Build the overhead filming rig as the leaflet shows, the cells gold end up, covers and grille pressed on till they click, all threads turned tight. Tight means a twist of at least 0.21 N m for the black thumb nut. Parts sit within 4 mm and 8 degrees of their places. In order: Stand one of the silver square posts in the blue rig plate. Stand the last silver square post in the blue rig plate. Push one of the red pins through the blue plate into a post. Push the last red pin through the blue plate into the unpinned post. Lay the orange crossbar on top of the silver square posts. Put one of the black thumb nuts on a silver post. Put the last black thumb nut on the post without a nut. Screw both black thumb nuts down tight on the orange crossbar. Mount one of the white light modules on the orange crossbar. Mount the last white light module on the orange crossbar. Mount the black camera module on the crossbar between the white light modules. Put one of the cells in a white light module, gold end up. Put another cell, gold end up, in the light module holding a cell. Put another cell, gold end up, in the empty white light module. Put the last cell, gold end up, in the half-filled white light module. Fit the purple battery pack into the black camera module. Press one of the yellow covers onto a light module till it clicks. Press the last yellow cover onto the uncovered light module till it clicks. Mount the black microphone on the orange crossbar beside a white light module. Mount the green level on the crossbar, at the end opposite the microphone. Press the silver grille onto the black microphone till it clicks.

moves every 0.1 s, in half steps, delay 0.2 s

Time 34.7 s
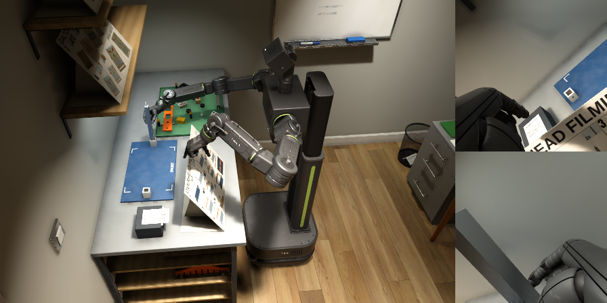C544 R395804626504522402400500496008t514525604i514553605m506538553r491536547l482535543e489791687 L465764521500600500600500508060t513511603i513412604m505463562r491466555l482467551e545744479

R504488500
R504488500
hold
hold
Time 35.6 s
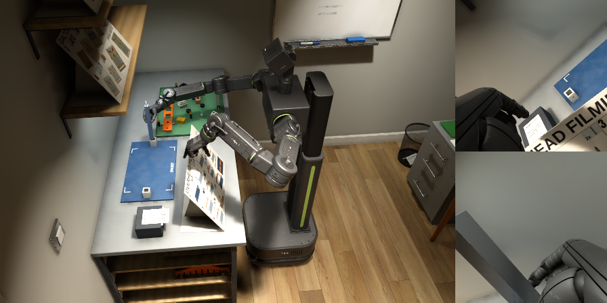C544 R395802626504522403400500496007t513525604i513553605m506538553r491536547l482535543e490790688 L465764521500600500600500508060t513511603i513412604m505463562r491466555l482467551e545744479

R506500498
R510502497
R510504497
R508504499
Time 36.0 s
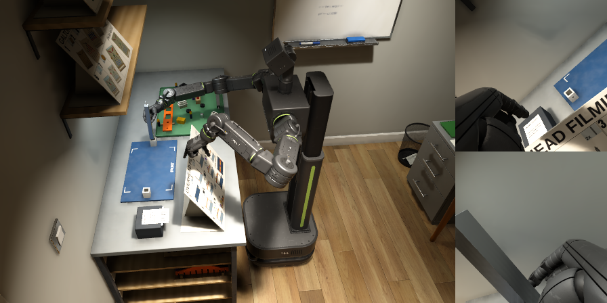C544 R395802626504522402400500496007t513525604i513553605m506538553r491536547l482535543e490790688 L465764521500600500600500508060t513511603i513412604m505463562r491466555l482467551e545744479

R506504500
R504504500
R502504502
R502504500
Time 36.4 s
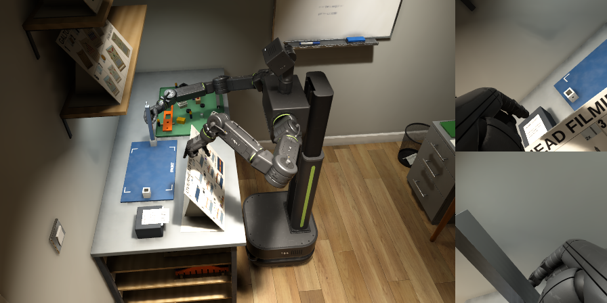C544 R396803625504522402400500496007t513525604i513553605m506538553r491536547l482535543e490791688 L465764521500600500600500508060t513511603i513412604m505463562r491466555l482467551e545744479

R502504500
hold
hold
R502500502
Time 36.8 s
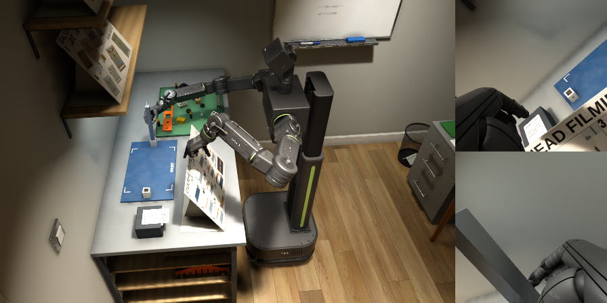C544 R396804625504522402400500496007t514525604i514553605m506538553r491536547l482535543e490791688 L465764521500600500600500508060t513511603i513412604m505463562r491466555l482467551e545744479

R502498502
R504494500
R504490500
R504488500
R502488500
R502490502
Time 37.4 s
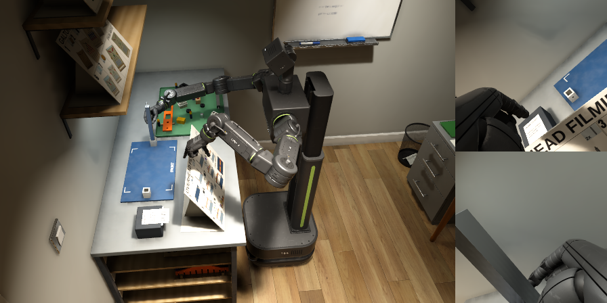C544 R396803625504522402400500496007t513525604i513553605m506538553r491536547l482535543e490791688 L465764521500600500600500508060t513511603i513412604m505463562r491466555l482467551e545744479

hold
hold
hold
hold
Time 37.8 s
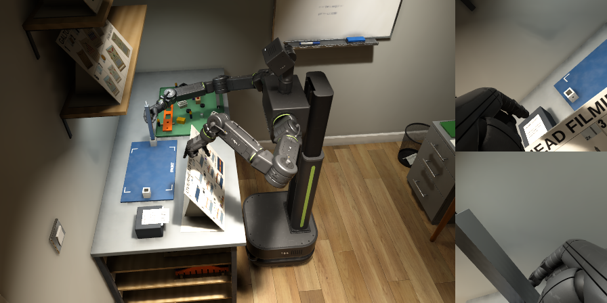C544 R396802625504522403400500496007t513525604i513553605m506538553r491536547l482535543e490790689 L465764521500600500600500508060t513511603i513412604m505463562r491466555l482467551e545744479

R502500502
R502504504
hold
R502504502
R502504500
R504504500
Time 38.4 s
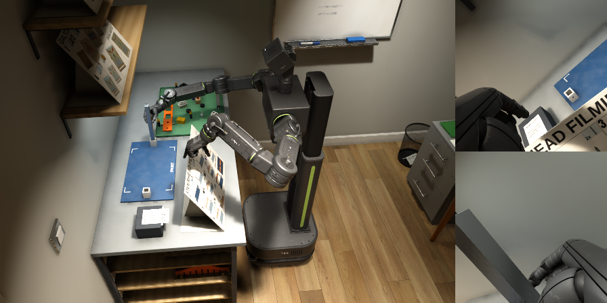C544 R396803626504522403400500496007t513525604i513553605m506538553r491536547l482535543e490790688 L465764521500600500600500508060t513511603i513412604m505463562r491466555l482467551e545744479

R504506500
hold
R502504502
hold
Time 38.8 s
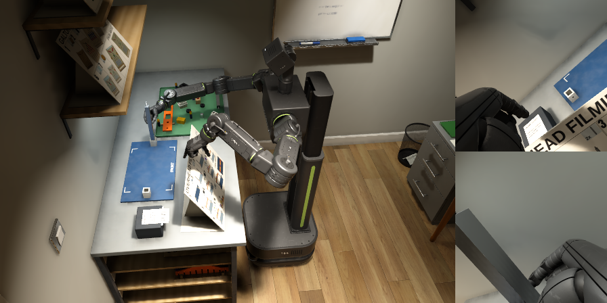C544 R396804626504522402400500496007t514525604i513553605m506538553r491536547l482535543e490791688 L465764521500600500600500508060t513511603i513412604m505463562r491466555l482467551e545744479

hold
hold
hold
R504500500
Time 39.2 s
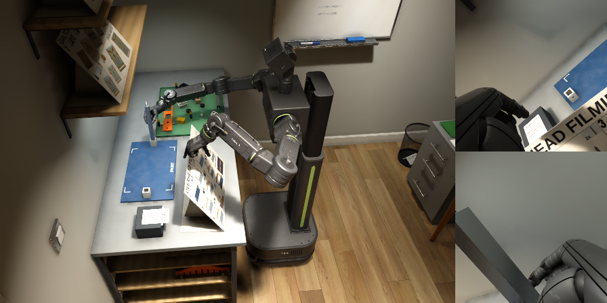C544 R396804626504522402400500496007t514525604i514553605m506538553r491536547l482535543e490791688 L465764521500600500600500508060t513511603i513412604m505463562r491466555l482467551e545744479

R504498500
R504494500
R502490500
R502488500
R502488500
hold
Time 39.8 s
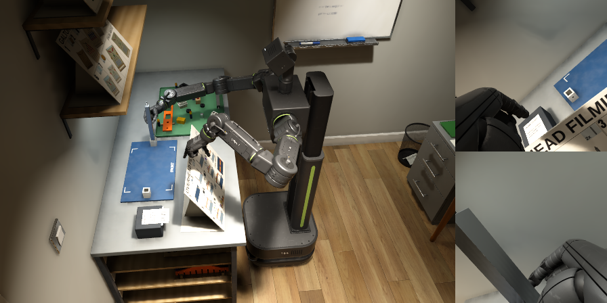C544 R396804626504522403400500496007t514525604i513553605m506538553r491536547l482535543e490791688 L465764521500600500600500508060t513511603i513412604m505463562r491466555l482467551e545744479

hold
hold
hold
hold
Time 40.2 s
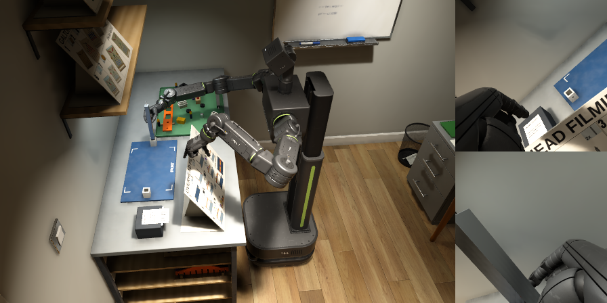C544 R396802626504522403400500496007t514525604i513553605m506538553r491536547l482535543e490790688 L465764521500600500600500508060t513511603i513412604m505463562r491466555l482467551e545744479

R502498502500498500500
R502500504
R500502504
R502504504
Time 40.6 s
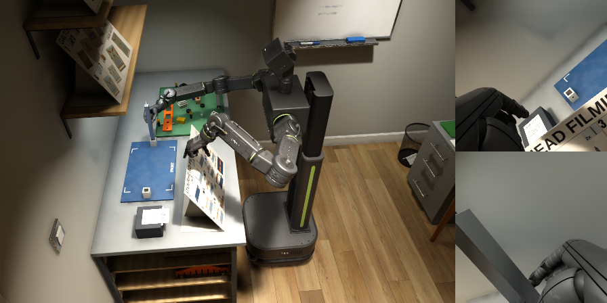C544 R396802626504522403400500496007t514525604i513553605m506538553r491536547l482535543e490790688 L465764521500600500600500508060t513511603i513412604m505463562r491466555l482467551e545744479

R502506502
R504506500
R502506500
R502504500
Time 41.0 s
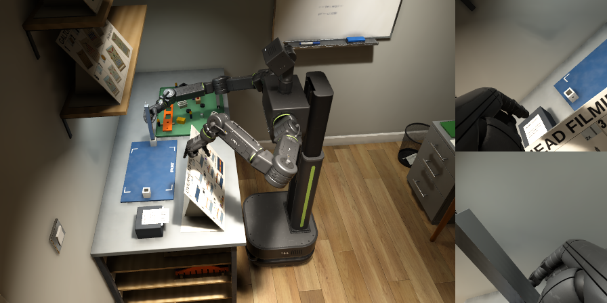C544 R396803626505522403400500495007t514525604i513553605m506538553r491536547l482535543e490791688 L465764521500600500600500508060t513511603i513412604m505463562r491466555l482467551e545744479

hold
hold
hold
R504500502t499512496
